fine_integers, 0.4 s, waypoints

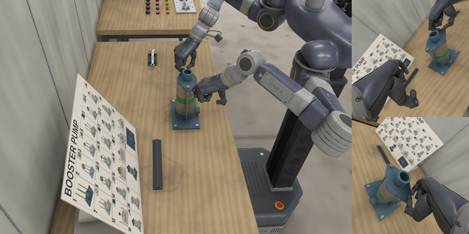R 462 -63 204, 0 0 -100, 86 51 0, 4, tips 18 33 106, 18 62 108, 6 44 74, -10 40 66, -21 39 59. L 404 199 253, -1 -1 -100, -91 41 0, 32, tips 15 -14 108, 16 -79 109, 6 -43 74, -10 -40 66, -21 -39 59. Base. Camera 588 984 959, -6 -71 -70, -100 7 2
46151,-6314,20375,15489,27321,40,419,1758,3344,10625,1790,6154,10768,649,4374,7371,-983,4023,6566,-2137,3886,5903,40382,19917,25347,17003,-26292,63,3213,1547,-1423,10785,1558,-7946,10912,578,-4326,7368,-1006,-4035,6568,-2132,-3896,5932,0,0,0

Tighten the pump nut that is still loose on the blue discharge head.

46100,-6310,19928,15272,27471,13,131,1775,3579,10444,1830,5690,10587,603,4372,7120,-1032,4073,6375,-2096,3923,5737,40378,19918,25351,17007,-26295,60,3237,1538,-1405,10781,1609,-7894,10873,576,-4327,7379,-1012,-4012,6523,-2105,-3898,5933,4,20,2
